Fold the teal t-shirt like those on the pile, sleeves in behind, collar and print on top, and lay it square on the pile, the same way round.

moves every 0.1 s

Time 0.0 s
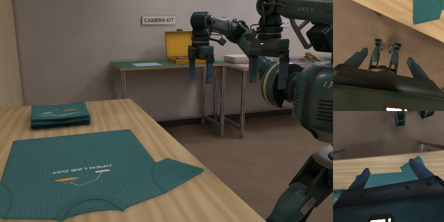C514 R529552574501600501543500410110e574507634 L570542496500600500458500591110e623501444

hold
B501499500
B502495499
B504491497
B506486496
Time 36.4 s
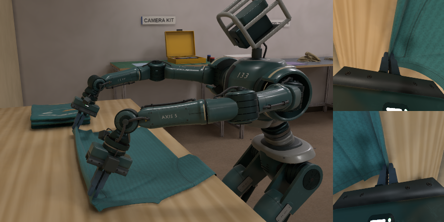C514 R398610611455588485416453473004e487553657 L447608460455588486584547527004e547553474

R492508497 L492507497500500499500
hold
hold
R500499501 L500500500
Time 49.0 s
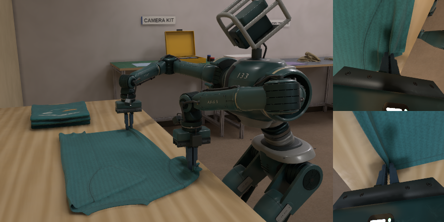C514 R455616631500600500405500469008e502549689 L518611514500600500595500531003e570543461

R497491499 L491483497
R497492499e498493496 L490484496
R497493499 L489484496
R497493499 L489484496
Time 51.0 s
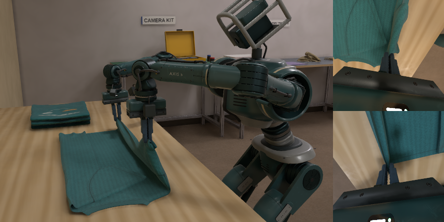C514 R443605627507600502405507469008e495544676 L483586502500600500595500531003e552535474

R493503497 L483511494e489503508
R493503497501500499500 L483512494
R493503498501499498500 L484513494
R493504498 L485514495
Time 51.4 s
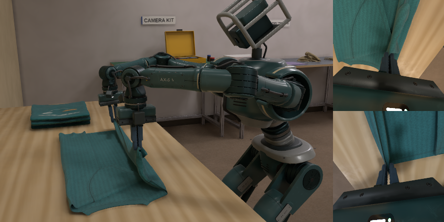C514 R440606626510599504406510469008e492544671 L475591500501600500595499531003e547538478

R494504498500500499495 L486513496
R495503499500501499500 L487511495
R495503498501500498500 L487511495
R495504498 L488511496
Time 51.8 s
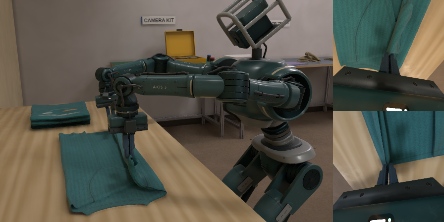C514 R438607625512599504406513469005e491546668 L469596498501600500595499531003e542541481

R495504498500500499500 L489511497
R495504499500500499500 L489510497
R496504499501500498500 L489511497
R496504499 L490511496
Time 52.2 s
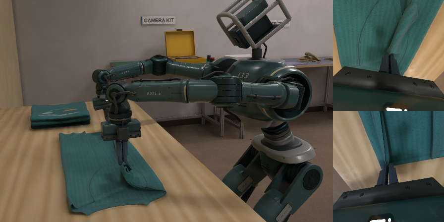C514 R435609624514599505406515469005e489547664 L464601496501600500595499531003e538545485

R496504499500500499500 L491511496
R496504499500500499500 L491510497
R497505498501500498500 L492511498499501501500
R497504499 L494510497
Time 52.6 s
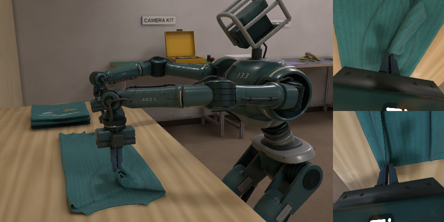C514 R434611624516599506406517469005e488548661 L460606495500600500595500531003e535548488

L496506498500500500500
R500501500
hold
hold
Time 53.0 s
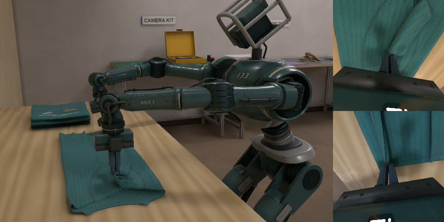C514 R434612624516598506406517469005e488549660 L459608495500600500595500531003e534550490

R498501499500500500510 L498501499500500501510
R495502499499500501514 L496502499500500501517
R494502498 L495503498499500501500
R494501498500500502513 L494502499499500502516
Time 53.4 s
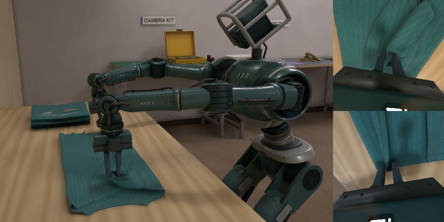C514 R432613623515599505406516469023e488549659 L457609494498600499595502531025e533550490

R494500498500500502500 L494501498
R493500498499500502512 L493500497500500502511
R493501497 L492500498499500502500
R493500497500500502506 L492500498499500502506
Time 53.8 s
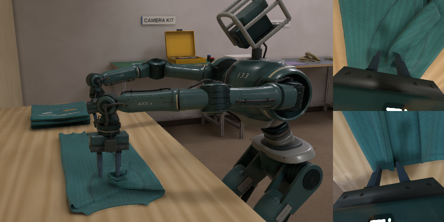C514 R429613622513599504406513469044e487550657 L454609493496600499595505531044e532551492

R491498497499500503500 L490498497499500503500
R489496497498500504506 L489496496499500504505
R488495496498500505500 L487493496498500505500
R488492496499500506505 L486491495498500506506
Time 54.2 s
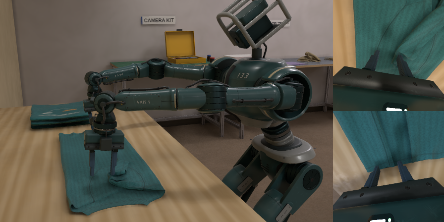C514 R424611621506600502405506469054e487550655 L449607492489599497594511531054e530551495

R490490496499500506500 L488488496498500506500
R493488497498500505500 L492488497498500505500e500491500
R497487497 L497487498
R501486497 L501485497
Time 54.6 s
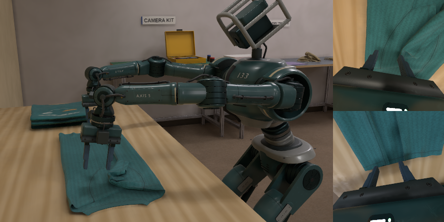C514 R421606619500600500405501469055e487547655 L446601490484599495594517530055e530548496

R504482493 L504483495
R507479491500500500504 L507481493500500500504
R510477488 L510479492
R512475487 L512477491
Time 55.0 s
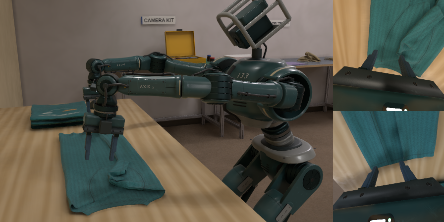C514 R425596615500600500405500469059e488543655 L450592487483598494594517530059e533544492

R515472485 L515476490
R516472486 L516476490
R510483491e503488499 L510485494
R503495498
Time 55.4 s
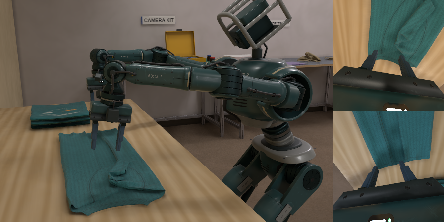C514 R430587610500600500405500469059e489537655 L455584484483598494594518530059e539539486

R500501500
L500500500
hold
B501498501
B503494502
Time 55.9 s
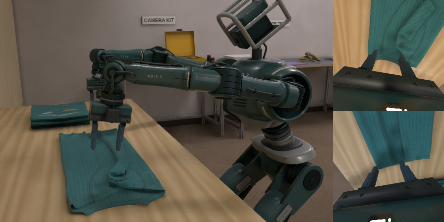C514 R429587610500600500405500469059e489537655 L455584484483598494594517530059e538539487

B504489504
B506485505
B508481506
B510477508
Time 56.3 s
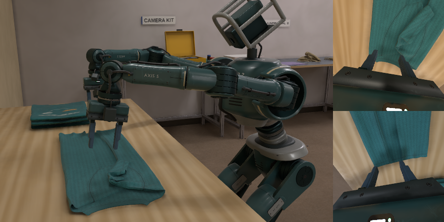C514 R425587613500600500406500467059e484537659 L452584487483598494593518532059e536539491

B512474509
B513471510
B514469511
B514467512
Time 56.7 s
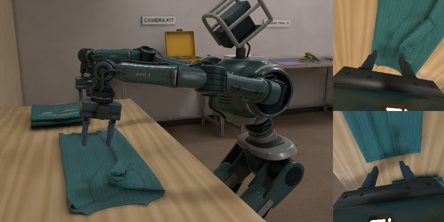C514 R415587618500600500407500464059e472537666 L446584493484598494592517535059e529539499

B515465512
B516464513
B517463513
B516463513
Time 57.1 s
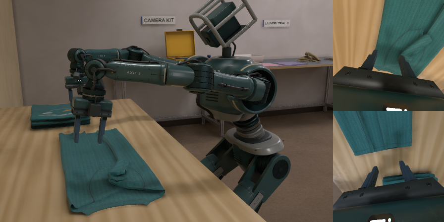C514 R402587623500600500408500461059e458537674 L438584500484598493591517538059e521539510

B516463512
B515465512
B515466512
B514468511
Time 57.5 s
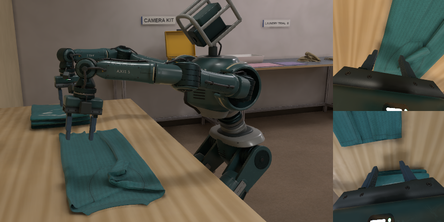C514 R389587629500600500410500457059e443537681 L430584507484598492589517542059e513539520

B513471510
B512474509
B510477508
B508480507
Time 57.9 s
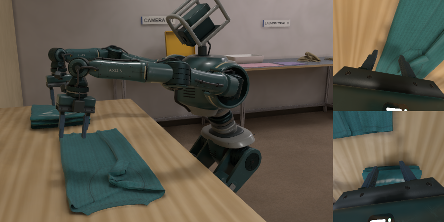C514 R379587633500600500411501455059e432537686 L424584512485598492588517544059e506539527

B507484506
B505488504
B503493503
B501497501
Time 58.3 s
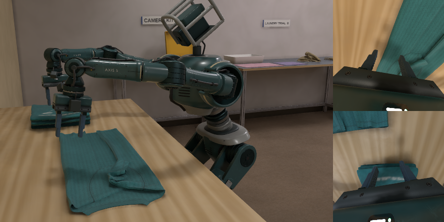C514 R375587634500600500412500453059e426537689 L421584514485598492587517545059e503539531

hold
L500500500
hold
hold
R504502495498507501500 L507501514501495501500
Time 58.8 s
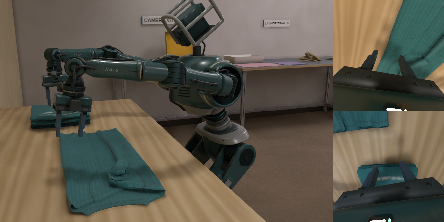C514 R375587634500600500412500453059e426537689 L421584514485598492587517545059e503539531

R508503490497514502500 L515501528503490503500
R510503488496517502500 L519501532503488504500
R509504488496517502500 L518502532503488504500
R508505489496517502500 L517502532503488503500e519494490
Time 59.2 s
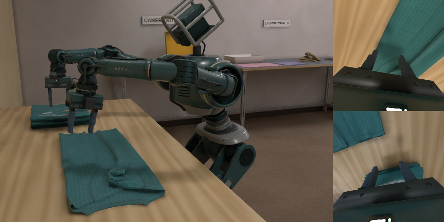C514 R379589630496600495403495476059e427537692 L428585527481598492578520560059e513537523

R508504490496516502500 L516502532504488503500e515493493
R508504490496516502500 L516503532504488503500
R508505489496517502497 L515503532504488503497
R507505490496517502500 L513503531503488503500
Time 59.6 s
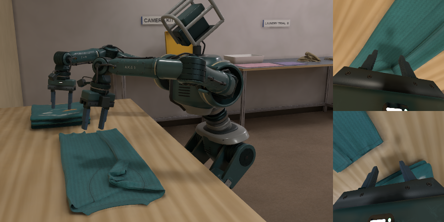C514 R382591625491599491400491501058e427536694 L435586541477597493564520574059e518535521

R507504491496517502500 L512503530503488503500
R507505491496516502500 L511503530503488503500
R506505491496516502500 L511504529503488504500e501494502
R506505492496517502500 L510504529503488504500
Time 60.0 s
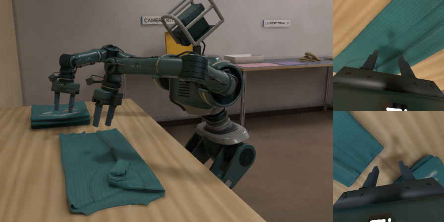C514 R385593621485598488404488527056e427536695 L440587554473596492548521585056e520533521

R506505492496517502500 L508504529504488503500
R505505492496516502500 L507505529504488503500
R505505493496516502497 L506505528503488503497
R504505494496517502500e501496498 L505505528503488503500
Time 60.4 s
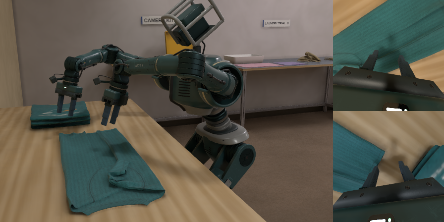C514 R387595617478597487415488551053e427535694 L443589567470595492531518593053e517531523

R504505494496517502500e502494497 L503505527503488504500
R504505494496517502500 L502505526503488504500
R504506495496517502500 L500505526503488503500e485494513
R503506495496516502500 L499504526503488503500e484493515
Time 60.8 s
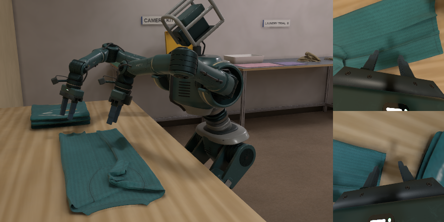C514 R389597615471595488431489572053e428533692 L444591579466594490512515598053e511529528

R502506496496515502500 L498505525502489503500e484495515
R503505496497512502500 L497506524502491503500e483498516
R503505496497508501500 L496506524503493502500e483500516
R503506496497506501500 L495506525503494502500
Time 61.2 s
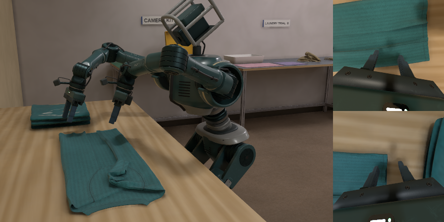C514 R390600613467594489446491584053e428533691 L443594590464593488497511599053e504528535

R503507496498505501500 L495507525502494502500
R503507496498505500500 L495508524502494502500
R502506497497505500497 L495509524502495502497
R502507497497505501500 L495509525502495502500
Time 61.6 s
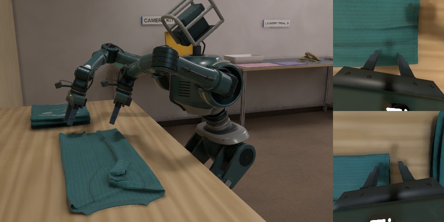C514 R391603611465593488453494588050e427534690 L441597601463592488488508599051e496529543

R502507497498505501500 L495509525502494502500
R502507497498505501500 L494510524502494502500e485503523
R502507497497506501500 L494511524502494502500e487503521
R502507498497506501500 L494510524502494502500e487505521
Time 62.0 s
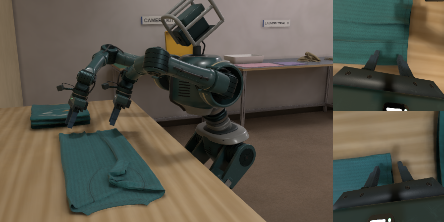C514 R392606610462592487461496592050e427535688 L439602612461591487478504598050e489531553

R501507498497505500500 L493511523502495502500e488506521
R500507498497505501500 L492511523502495502500
R500507499498505501500 L493511522502495502500
R501504499499503500500 L496506514502497501500
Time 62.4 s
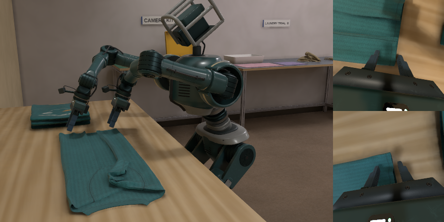C514 R392609609460591487468500595050e426536688 L436606622460591487470501595050e484534563

hold
hold
R500500500
R500501499 L500500499
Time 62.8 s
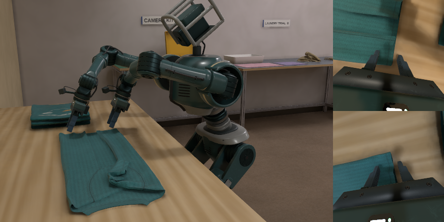C514 R393609609460591487469500595050e426537687 L435607623460591487469500595050e484535564

R501503493 L500503493
R502505487 L500505488
R502506486 L500506488
R502506490 L501507491
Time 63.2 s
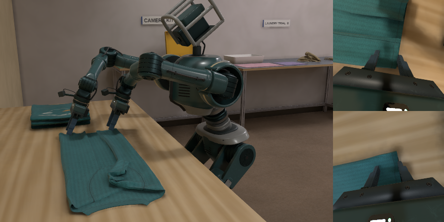C514 R393611604460591487469500595050e426538683 L435609619460591487470500595050e484536560

R501506495 L501507495
R501506498 L500506498
R500507500 L500506500
R500507500 L500507500
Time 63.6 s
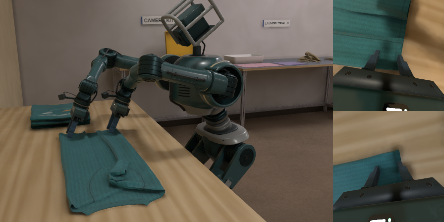C514 R394614603460591487469500595050e426539681 L435612618460591487470500595050e484537559

R500507500 L500507500
R500506500 L500507500
R500504500
hold
hold
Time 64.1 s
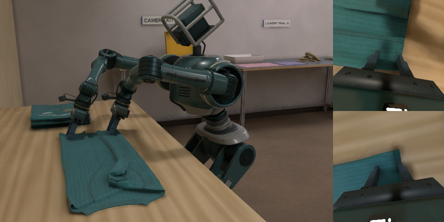C514 R394616603460591487469500595050e426540681 L435613618460591487469500595051e484538559

hold
R500504500 L500504499
R500504500500500500495 L500504499500500500495
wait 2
R500504499500500499497 L501504499499500499497
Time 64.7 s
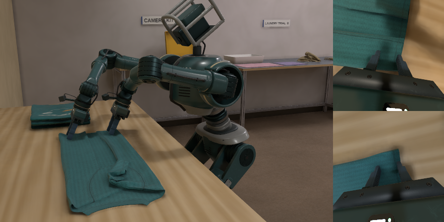C514 R394616603459590487469500595046e426540681 L435613618459590488469499595046e484539559

hold
hold
R500504500500500499497 L500504500500500499496
L500504499
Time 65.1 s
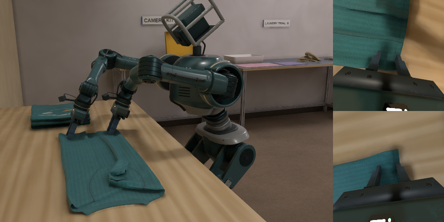C514 R394616603459591487470500595040e426540680 L435613618459590487469499595040e484539559

R501504499499499500497
hold
R500504500500500499496 L501504499499500499495
R500504499 L501504498
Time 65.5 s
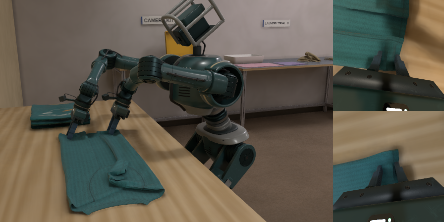C514 R394616603459590487469500595034e426540681 L435613618459590487469499595035e484539559

R501504498500500499494 L501505498500500499493
R501504498 L501505497
R501504498500500499494 L501504497500500499494
R501504497 L501504497
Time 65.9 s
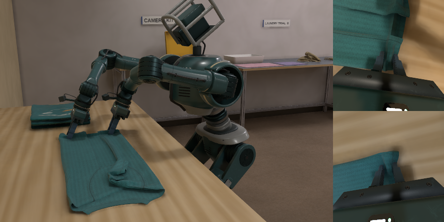C514 R394616603459590487469500595023e426541680 L436613617459590488469499595023e484539558

R501504497500500500494 L501504497499500499494
R501504497 L502504496
R501504497500500499494 L502505495500499499493e501498499
R502504496 L501505495
